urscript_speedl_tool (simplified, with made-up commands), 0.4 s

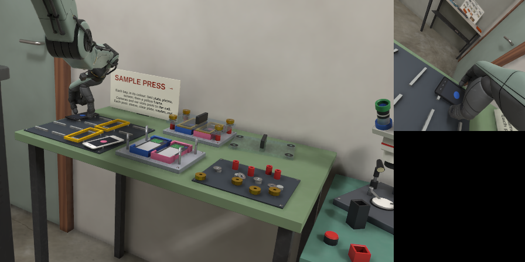R -406 408 1377, 4 100 8, -83 -1 55, 40, tips 19 15 148, 19 96 150, 8 53 90, -14 48 79. Camera 431, 3 31 95, 100 -8 0

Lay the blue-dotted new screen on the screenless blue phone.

speedl(in_tool([0.001, 0.000, 0.015, 0.00, 0.00, 0.00]), a=5)
rq_move(165)
set_thumb([0.000, 0.002, 0.000])
set_index([0.000, -0.003, 0.000])
set_middle([0.000, 0.000, 0.000])
set_ring([0.000, 0.000, 0.000])
